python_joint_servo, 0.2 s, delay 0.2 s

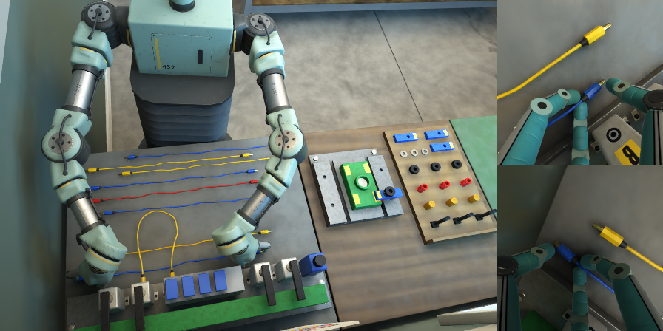R joints 81 14 -92 44 101 -105 -32, 674 -245 19, 8 -33 -94, -12 93 -34, 27, tips 0 -45 147, 9 4 148, -9 4 148. L joints 89 14 -113 57 121 -103 -7, 616 208 19, -4 34 -94, -11 93 34, 26, tips 0 45 147, 8 -4 148, -8 -4 147. Torso joints 372. Base. Camera 841 43 1134, -42 14 -90, 5 99 13
right.servo_j([1.419, 0.253, -1.608, 0.775, 1.761, -1.834, -0.562])
right.gripper.move(0.027)
right.move_thumb(0.000, -0.045, 0.147)
right.move_index(0.009, 0.004, 0.148)
right.move_middle(-0.009, 0.004, 0.148)
left.servo_j([1.562, 0.246, -1.969, 0.997, 2.116, -1.803, -0.119])
left.gripper.move(0.026)
left.move_thumb(0.000, 0.045, 0.147)
left.move_index(0.008, -0.004, 0.148)
left.move_middle(-0.008, -0.004, 0.147)
torso.move(0.372)
base.move(0.000, 0.000, 0.000)

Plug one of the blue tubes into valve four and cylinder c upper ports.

right.servo_j([1.404, 0.101, -1.752, 0.711, 1.660, -1.996, -0.353])
right.gripper.move(0.006)
right.move_thumb(0.000, -0.038, 0.146)
right.move_index(0.002, 0.001, 0.147)
right.move_middle(-0.002, 0.001, 0.146)
left.servo_j([1.506, 0.003, -2.103, 0.720, 2.178, -2.063, -0.022])
left.gripper.move(0.006)
left.move_thumb(0.000, 0.037, 0.147)
left.move_index(0.000, 0.000, 0.147)
left.move_middle(-0.002, -0.001, 0.146)
